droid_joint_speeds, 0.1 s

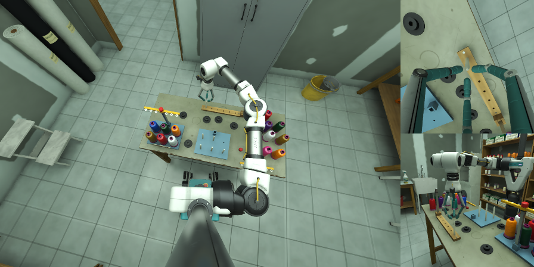R joints 98 11 -103 45 -78 85 -80, 699 -28 139, 0 0 -100, 39 -92 0, 22, tips 0 -17 199, 15 9 200, -15 9 199. Torso joints 339. Base. Camera 74 -3 1038, 36 1 -93, 3 -100 0

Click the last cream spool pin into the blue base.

[-0.05, 0.00, -0.01, 0.01, -0.02, -0.05, 0.01, 0.87, 0.000, 0.000, 0.000, 0.000, 0.000, 0.000, 0.000, 0.000, 0.000, 0.000, 0.000, 0.000, 0.00]
